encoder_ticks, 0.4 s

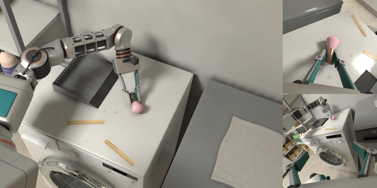R joints 48 45 -21 143 -114 67 -15, 471 -61 916, 22 93 -31, 92 -30 -24, 144. L joints -50 124 69 55 -74 110 -128, 693 450 878, 0 -64 -77, -100 0 0, 28. Torso joints 125. Camera 413 -298 1952, 24 56 -79, 94 -35 3
2595,2555,1814,3680,747,2808,1876,144,1478,3460,2836,2677,1203,3299,590,28,125

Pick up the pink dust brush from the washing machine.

2594,2555,1814,3679,748,2808,1875,144,1595,3357,2834,2987,1088,3090,1032,0,125
